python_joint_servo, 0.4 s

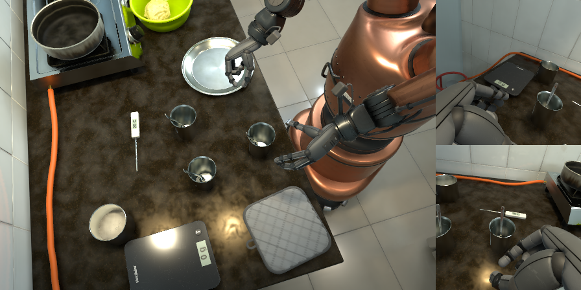R joints -35 41 -19 107 84 -7 -28, 552 35 206, 13 58 -81, 88 -45 -18, 3, tips 13 28 103, 14 50 104, 5 37 62, -9 34 55. L joints 17 23 2 137 -2 -42 51, 498 222 201, 61 -57 -55, -61 -78 12, 81, tips 13 10 103, 18 -89 104, 3 -89 105, -11 -90 102. Torso joints 171. Camera 712 491 872, -8 -42 -91, -96 28 -4
right.servo_j([-0.603, 0.707, -0.323, 1.870, 1.473, -0.126, -0.485])
right.gripper.move(0.003)
right.move_thumb(0.013, 0.028, 0.103)
right.move_index(0.014, 0.050, 0.104)
right.move_middle(0.005, 0.037, 0.062)
right.move_ring(-0.009, 0.034, 0.055)
left.servo_j([0.300, 0.401, 0.043, 2.400, -0.043, -0.737, 0.893])
left.gripper.move(0.081)
left.move_thumb(0.013, 0.010, 0.103)
left.move_index(0.018, -0.089, 0.104)
left.move_middle(0.003, -0.089, 0.105)
left.move_ring(-0.011, -0.090, 0.102)
torso.move(0.171)

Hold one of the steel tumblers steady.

right.servo_j([-0.336, 0.795, 0.062, 1.687, 1.997, -0.300, -1.227])
right.gripper.move(0.011)
right.move_thumb(0.013, 0.022, 0.105)
right.move_index(0.013, 0.056, 0.105)
right.move_middle(0.005, 0.037, 0.063)
right.move_ring(-0.009, 0.034, 0.056)
left.servo_j([0.357, 0.540, 0.045, 2.371, -0.254, -0.841, 0.871])
